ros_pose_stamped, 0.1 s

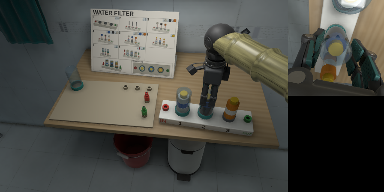R 749 -303 137, 0 -1 -100, 100 7 0, 52. Base. Camera 159 -322 722, 63 29 -72, 36 -93 -6
pose: {position: {x: 0.7492, y: -0.3033, z: 0.1367}, orientation: {x: 0.682, y: 0.731, z: -0.003, w: 0.003}}
gripper: {position: 0.0524}
base: {forward: 0.0000, left: 0.0000, turn_left: 0.000}

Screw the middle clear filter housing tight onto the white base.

pose: {position: {x: 0.7499, y: -0.3059, z: 0.1354}, orientation: {x: 0.829, y: 0.558, z: -0.007, w: 0.004}}
gripper: {position: 0.0503}
